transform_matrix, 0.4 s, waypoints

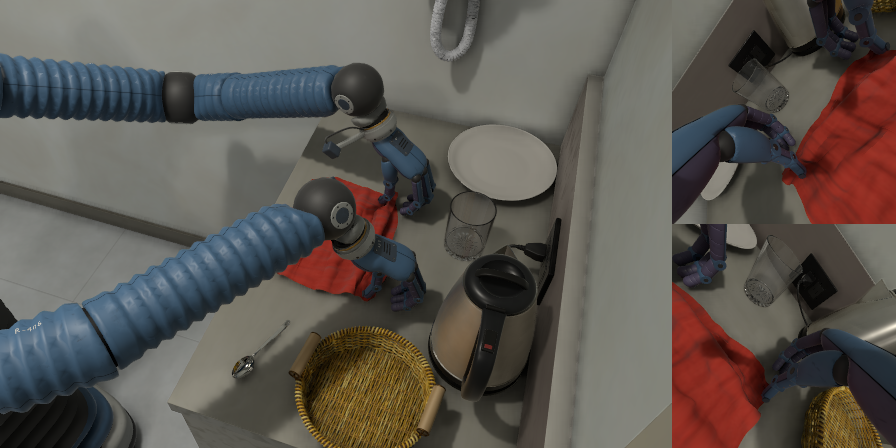R 816 436 781, -4 -2 -100, 92 39 -5, 30, tips 15 19 144, 23 64 143, 6 64 142, -11 65 137. L 750 627 782, -5 0 -100, -100 -2 5, 30, tips 15 -19 145, 23 -64 142, 6 -64 142, -11 -65 138. Camera 1013 -76 1613, -31 56 -77, 88 48 -1
right matrix: -0.389 0.920 -0.043 0.816 0.921 0.389 -0.019 0.436 -0.001 -0.047 -0.999 0.781; gripper: 0.030; thumb: 0.015 0.019 0.144; index: 0.023 0.064 0.143; middle: 0.006 0.064 0.142; ring: -0.011 0.065 0.137
left matrix: 0.021 -0.999 -0.050 0.750 -1.000 -0.022 0.000 0.627 -0.001 0.050 -0.999 0.782; gripper: 0.030; thumb: 0.015 -0.019 0.145; index: 0.023 -0.064 0.142; middle: 0.006 -0.064 0.142; ring: -0.011 -0.065 0.138

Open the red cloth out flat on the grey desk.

right matrix: -0.389 0.920 -0.043 0.810 0.921 0.389 -0.019 0.438 -0.001 -0.047 -0.999 0.815; gripper: 0.021; thumb: 0.015 0.023 0.144; index: 0.023 0.059 0.142; middle: 0.006 0.060 0.142; ring: -0.011 0.061 0.137
left matrix: 0.022 -0.998 -0.050 0.765 -1.000 -0.022 0.000 0.634 -0.001 0.050 -0.999 0.816; gripper: 0.022; thumb: 0.015 -0.025 0.145; index: 0.023 -0.060 0.141; middle: 0.006 -0.060 0.141; ring: -0.011 -0.060 0.138
